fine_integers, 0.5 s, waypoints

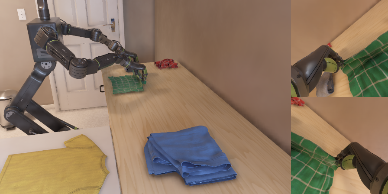R 602 -252 862, 27 0 -96, 96 1 27, 0, tips 15 39 125, 21 51 126, 3 49 126, -12 47 122, -28 49 109. L 600 25 861, 26 2 -96, -96 -1 -26, 0, tips 17 -41 124, 22 -53 126, 3 -47 125, -13 -46 122, -28 -49 109. Base. Camera 315 -1762 1423, 18 89 -41, 98 -20 -2
60214,-25212,86231,20661,20841,2878,0,1454,3922,12456,2142,5088,12580,334,4913,12613,-1222,4720,12177,-2791,4913,10938,59970,2479,86106,-20828,20596,-2621,0,1665,-4071,12400,2219,-5325,12650,291,-4703,12502,-1258,-4647,12193,-2781,-4942,10940,0,0,0

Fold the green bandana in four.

55750,-25342,86491,19982,20132,4031,11,1957,7677,10460,1850,2761,11376,513,3721,11960,-1220,4775,12175,-2782,4909,10938,55517,2446,86393,-20142,19885,-3775,0,2028,-7527,10517,1853,-3057,11601,551,-3743,11968,-1259,-4645,12195,-2772,-4938,10940,-25,-3,-2
